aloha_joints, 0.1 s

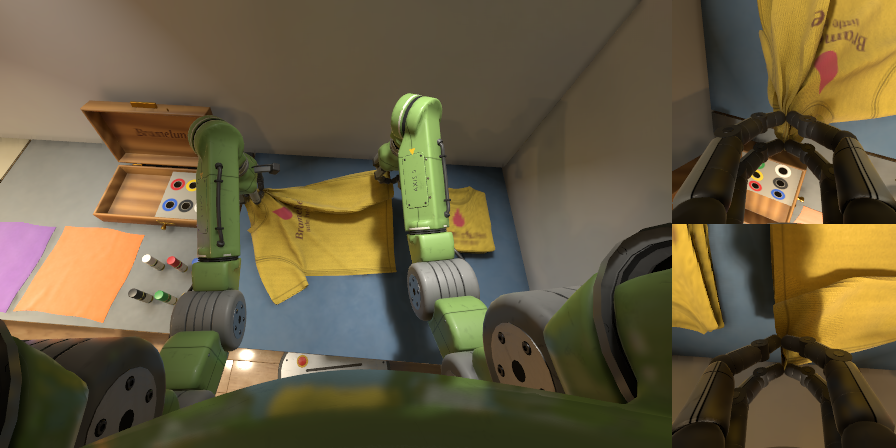R joints 0 -11 60 67 133 130 46, 549 -195 152, 23 -1 -97, 4 100 0, 0, tips 19 -10 144, 18 4 143, -18 7 144, -18 -8 144. L joints -4 -13 59 70 46 -128 48, 538 166 145, 24 -1 -97, -97 4 -24, 0, tips 19 9 145, 18 -6 143, -18 -7 144, -18 8 144. Torso joints 735. Base. Head -6 63. Camera 96 -6 782, 45 -5 -89, -10 -100 0
[-0.070, -0.230, 1.036, 1.224, 0.800, -2.242, 0.832, 0.00, 0.019, 0.009, 0.145, 0.018, -0.006, 0.143, -0.018, -0.007, 0.144, -0.018, 0.008, 0.144, -0.008, -0.185, 1.043, 1.175, 2.319, 2.261, 0.803, 0.00, 0.019, -0.010, 0.144, 0.018, 0.004, 0.143, -0.018, 0.007, 0.144, -0.018, -0.008, 0.144, 0.735, 0.000, 0.000, 0.000, -0.100, 1.099]

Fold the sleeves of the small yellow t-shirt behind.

[-0.066, -0.264, 1.075, 1.261, 0.796, -2.255, 0.856, 0.00, 0.019, -0.012, 0.132, 0.018, 0.023, 0.125, -0.018, 0.023, 0.125, -0.018, -0.022, 0.125, -0.016, -0.193, 1.068, 1.208, 2.319, 2.259, 0.785, 0.00, 0.019, 0.011, 0.133, 0.018, -0.022, 0.125, -0.018, -0.023, 0.125, -0.018, 0.023, 0.125, 0.735, 0.000, 0.000, 0.000, -0.099, 1.099]
